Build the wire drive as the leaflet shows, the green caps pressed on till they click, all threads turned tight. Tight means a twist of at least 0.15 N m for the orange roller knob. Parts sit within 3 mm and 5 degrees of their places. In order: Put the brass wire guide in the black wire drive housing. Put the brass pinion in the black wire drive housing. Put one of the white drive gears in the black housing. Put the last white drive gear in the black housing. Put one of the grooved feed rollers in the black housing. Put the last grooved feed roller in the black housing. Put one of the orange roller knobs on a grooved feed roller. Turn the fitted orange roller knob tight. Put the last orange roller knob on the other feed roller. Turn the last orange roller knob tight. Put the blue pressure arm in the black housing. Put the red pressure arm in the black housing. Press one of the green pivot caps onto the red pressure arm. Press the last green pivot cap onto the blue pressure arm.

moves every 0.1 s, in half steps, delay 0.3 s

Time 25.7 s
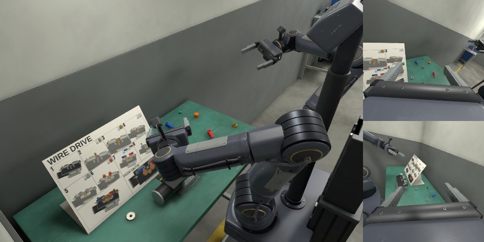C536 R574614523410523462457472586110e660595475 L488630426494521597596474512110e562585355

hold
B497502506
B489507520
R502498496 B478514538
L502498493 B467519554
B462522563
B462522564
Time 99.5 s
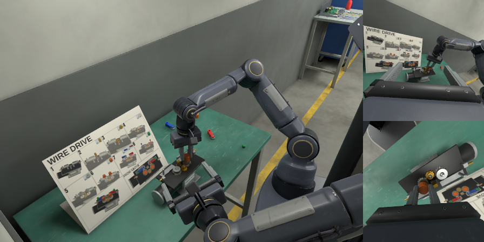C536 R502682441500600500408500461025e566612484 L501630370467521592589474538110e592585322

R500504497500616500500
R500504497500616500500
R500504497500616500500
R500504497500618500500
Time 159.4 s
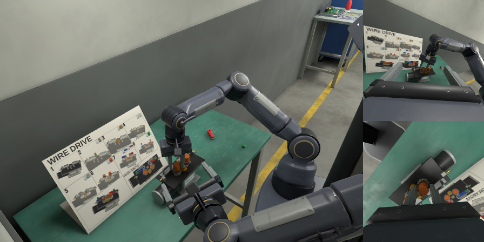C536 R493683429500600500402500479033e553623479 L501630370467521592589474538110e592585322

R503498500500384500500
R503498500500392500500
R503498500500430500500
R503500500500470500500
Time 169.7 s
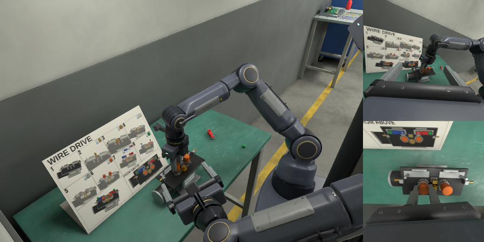C536 R493683429500600500563500577025e559609469 L501630370467521592589474538110e592585322

R501496502500620500500
R503498500500618500500
R503498500500612500500
R503498500500574500500
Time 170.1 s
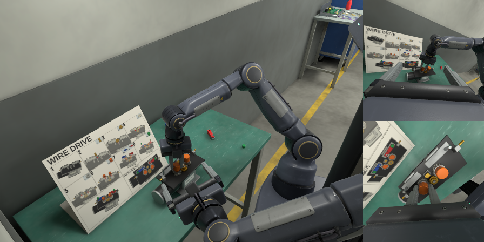C536 R493683429500600500600500507025e560605465 L501630370467521592589474538110e592585322

hold
R504498502500508500500
hold
R503498500500502500510
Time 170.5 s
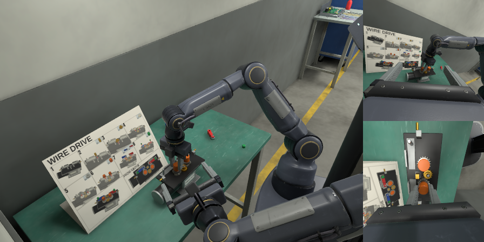C536 R493683429500600500581500441026e561603460 L501630370467521592589474538110e592585322

R503498500500502500507
hold
hold
hold
R501498502
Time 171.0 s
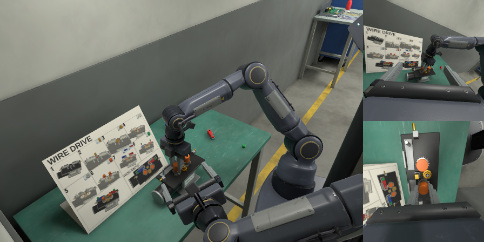C536 R493683429500600500580500439025e562603460 L501630370467521592589474538110e592585322

hold
hold
hold
hold
hold
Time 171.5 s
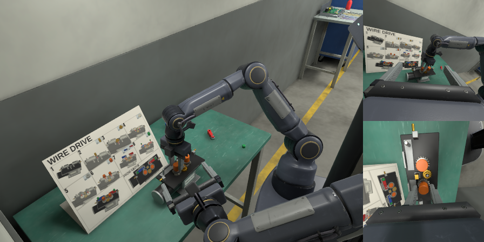C536 R493683429500600500579500439032e562603460 L501630370467521592589474538110e592585322

R503488500
R503474500
R501464507
R500460518500498500500
R498468541502488499500
R495480565505478496500
R491494592507466496500
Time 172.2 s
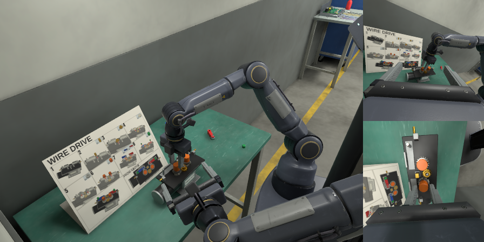C536 R493679430500600500579500439032e563602460 L501630370467521592589474538110e592585322

R488502613509456495500
R487510621512452495500
R486518625513448497500
R484522624513446497500
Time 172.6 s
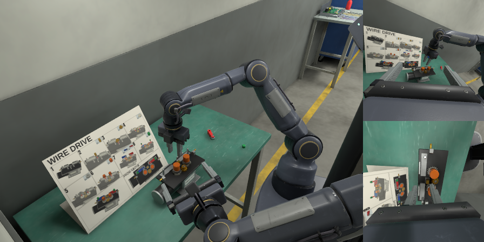C536 R491674442502600503587500451032e564602465 L501630370467521592589474538110e592585322

R484524626514446498500
R483526622514446501500
R483528625513446502500
R483532622513446502500
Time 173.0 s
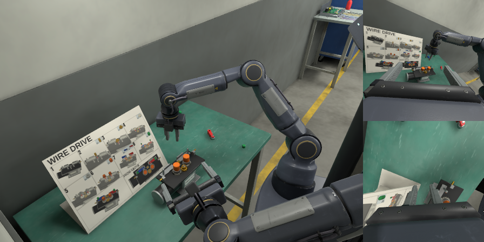C536 R488677464502599511598500480032e563607473 L501630370467521592589474538110e592585322

R483534619514446504500
R482536621512446505500
R481536616511450507500
R481538608511454507500
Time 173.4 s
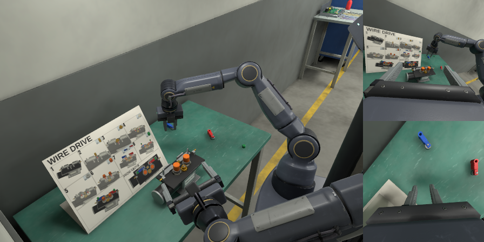C536 R484684493496598520597500522032e564612481 L501630370467521592589474538110e592585322

R485538597511458507500
R488534578508466506500
R492530562504476505500
R492524541503486503500
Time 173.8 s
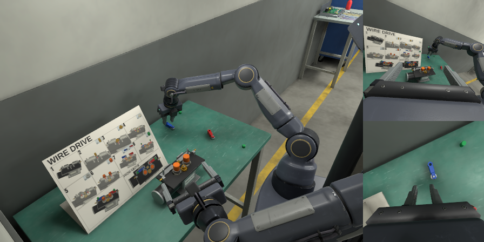C536 R480692517484596524583500555032e565620491 L501630370467521592589474538110e592585322

R496522529503492503500
R497518515501496502500
R501512510
R501506502
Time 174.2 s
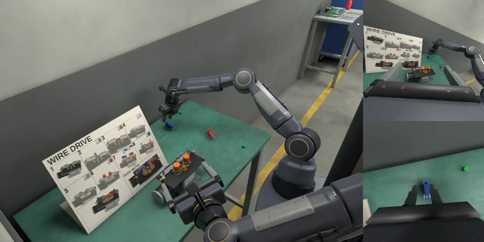C536 R478698530477594524572500569032e566627497 L501630370467521592589474538110e592585322

hold
R502498499
hold
hold
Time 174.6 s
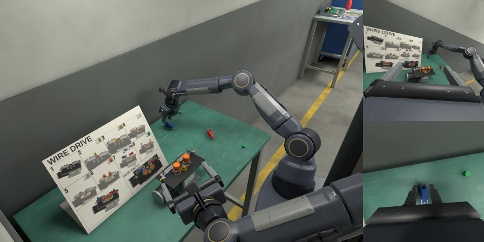C536 R477702533476594524570500571032e565630498 L501630370467521592589474538110e592585322

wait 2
R502502499
R503508497
R504514499
R503514500
R502514499
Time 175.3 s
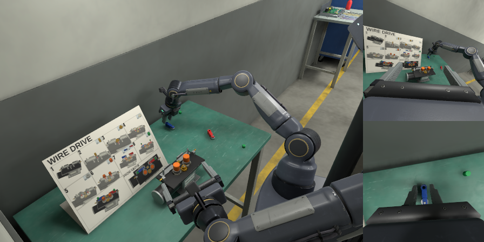C536 R477702533476594524570500571032e565630498 L501630370467521592589474538110e592585322

R502514499500500500476
R502510499
R502506499
hold
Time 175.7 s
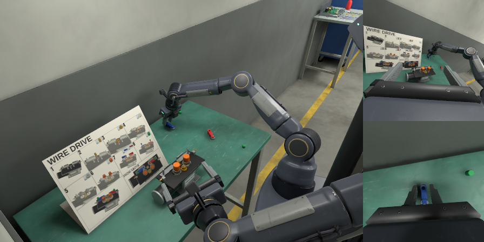C536 R477705533476594524570500571032e565631499 L501630370467521592589474538110e592585322

hold
hold
R502498499501500502491
R502498499501500502491
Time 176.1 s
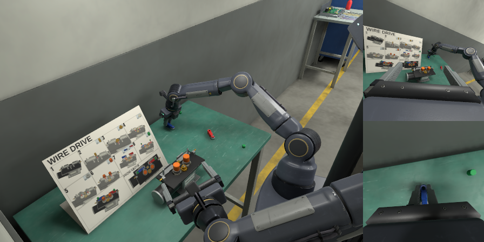C536 R477707533476594524570500571018e565632499 L501630370467521592589474538110e592585322

hold
hold
hold
hold
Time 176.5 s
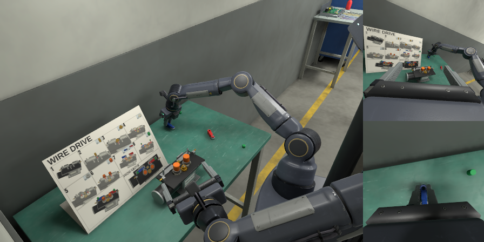C536 R477707533476594524570500571017e565631499 L501630370467521592589474538110e592585322

hold
R502490493
R501478483500496500500
R502464462500488500500
R501456439500478500500
R501452412500466500500
R501450394499454498500
R502452385499448498500
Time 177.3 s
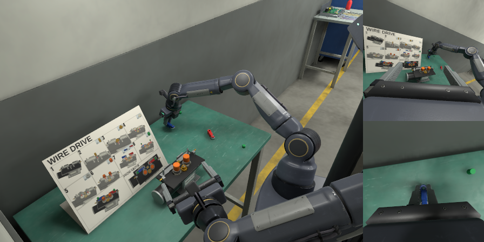C536 R477705531475594524569500572017e566628498 L501630370467521592589474538110e592585322

R503452380498444501500
R503456377498442501500
R504458375500440500500
R503460374499440498500e501482483
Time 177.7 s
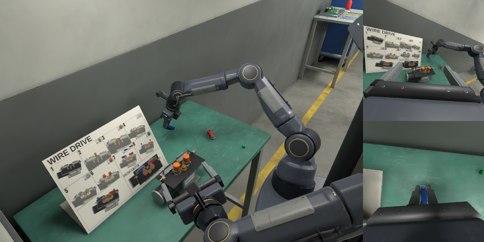C536 R477694509470594515543499590017e571619496 L501630370467521592589474538110e592585322

R505462373499440498500e494488484
R505462373500438500500
R506464371500438500500
R507468373500440500500
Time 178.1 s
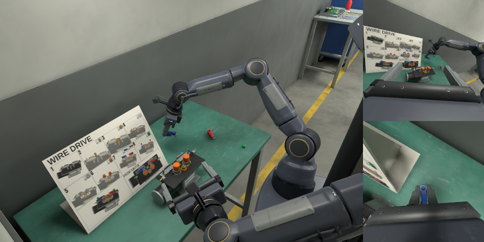C536 R478685483466594501502500600017e574614494 L501630370467521592589474538110e592585322

R507472376497440500500
R507476381497444500500
R507480391500450500500
R507486410500460500500
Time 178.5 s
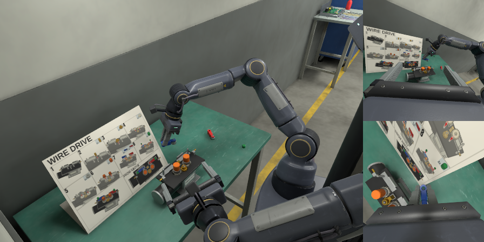C536 R478679460468594488464500593017e570614490 L501630370467521592589474538110e592585322

R504492431500470500500
R504498449500480500500
R504504462500488500500
R503508476498494501500
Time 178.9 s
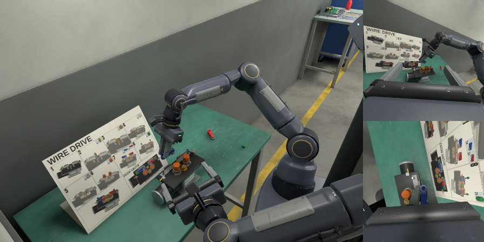C536 R480675437475594477432500573017e563616485 L501630370467521592589474538110e592585322

R502508487
hold
hold
hold
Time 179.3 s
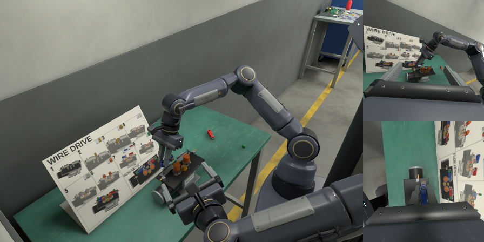C536 R480675426479594473422500563017e559618483 L501630370467521592589474538110e592585322

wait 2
R500500500
R500502500
R502508499
R503514500
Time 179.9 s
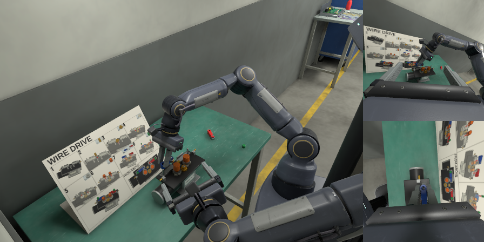C536 R480676426478594473422500563017e559618483 L501630370467521592589474538110e592585322

R503522500
R501526502
R503528500
R503526500
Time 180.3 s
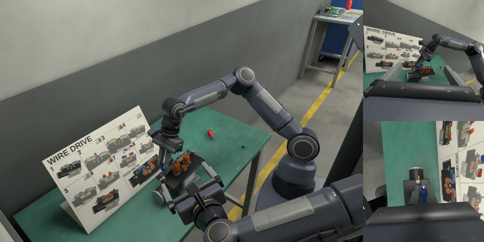C536 R480679425478594473422500563017e559619483 L501630370467521592589474538110e592585322

R503520500
R501512502
hold
R503500500
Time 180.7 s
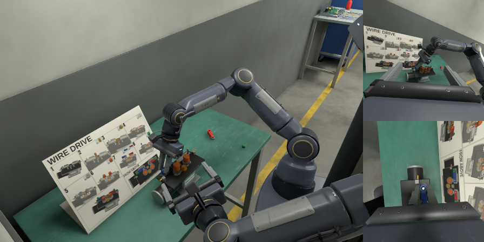C536 R480684425478594473422500563017e558621484 L501630370467521592589474538110e592585322

hold
hold
R503500500500500500510
R503500500500500500505
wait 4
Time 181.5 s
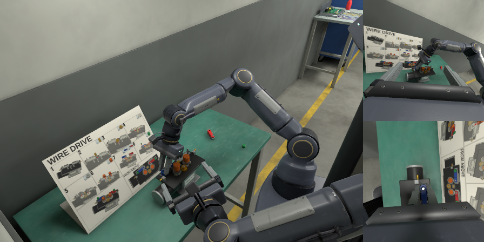C536 R480686425478594473422500563017e558621484 L501630370467521592589474538110e592585322

hold
hold
hold
hold
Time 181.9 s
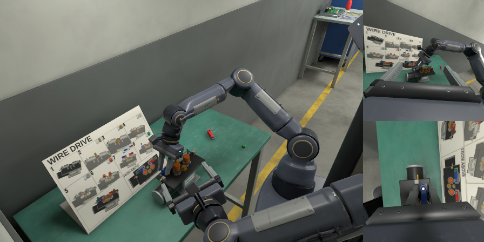C536 R480686425478594473422500563027e558621484 L501630370467521592589474538110e592585322

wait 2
R500486500
R501472502500500500510
R505458503
R511454509
R522460532503494497500
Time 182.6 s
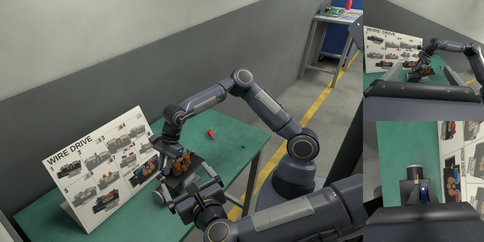C536 R480685425478594473422500563022e558621484 L501630370467521592589474538110e592585322

R537472555505484496500
R553484578506476495500
R564496590509470495500
R568504595510468494500
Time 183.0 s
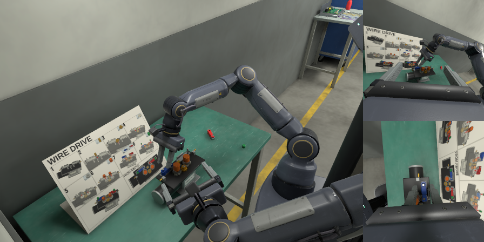C536 R481678427478594473422500563032e561618484 L501630370467521592589474538110e592585322

R569510599513466494500
R567516598512466495500
R564518597512464495500
R566522599512464495500
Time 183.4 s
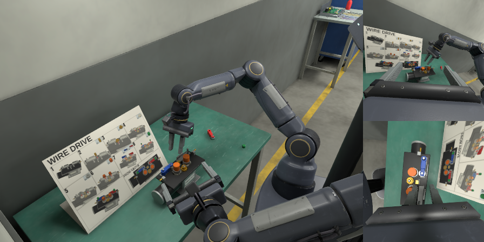C536 R492675443486596475412500548032e571617494 L501630370467521592589474538110e592585322

R563524596513466497500
R564528597513466497500
R563530596514466498500
R562534594513466500500
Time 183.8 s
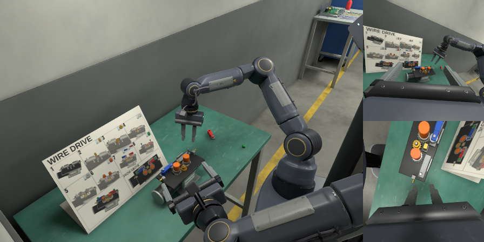C536 R506679466496598482402500522032e583617501 L501630370467521592589474538110e592585322

R559536591513468500500
R557540588511470501500
R554544585511470501500
R548544572508476501500
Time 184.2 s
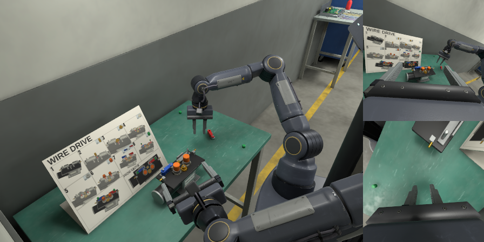C536 R519686486500600491400500497032e596617506 L501630370467521592589474538110e592585322

R535540554506484500500
R527536538504490502500
R518532524503494500500
R510524512
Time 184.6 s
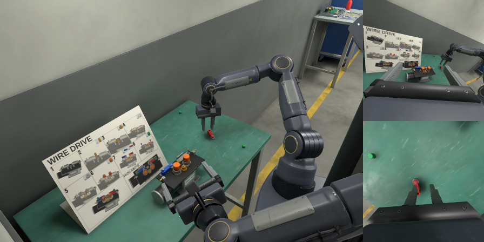C536 R530695503501600498403500477032e606619510 L501630370467521592589474538110e592585322

R504516505
R503508500
hold
hold
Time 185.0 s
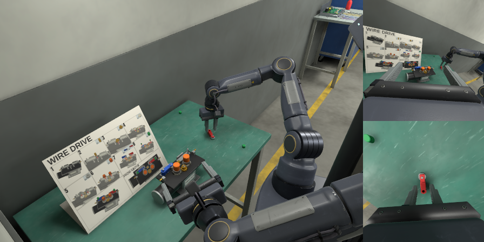C536 R534702509500600500404500472032e609622512 L501630370467521592589474538110e591585322

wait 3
R500498497
hold
R500498497
hold
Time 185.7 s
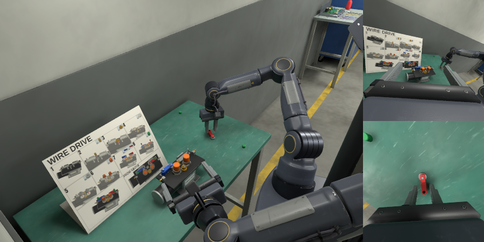C536 R534703510500600500404500472032e609622512 L501630370467521592589474538110e592585322

hold
R501502502
R501508502501502502500
R501512502
R502514499
R502514499
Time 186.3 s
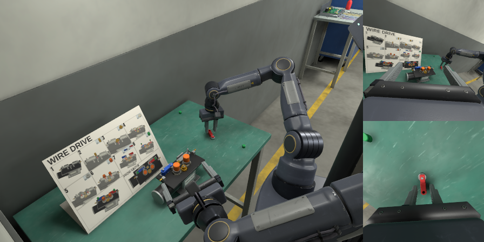C536 R534703509500600500404500472032e609622512 L501630370467521592589474538110e592585322

R502514499500500500476
R502510499
R502506499
R502502499
